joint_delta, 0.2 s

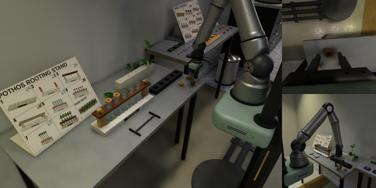R joints 31 34 7 131 -15 17 -10, 382 -158 826, 0 0 -100, 1 100 0, 54. Torso joints 538. Camera -62 992 1523, 49 -66 -57, -80 -60 0

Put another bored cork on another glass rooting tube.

R492530491492496479503500
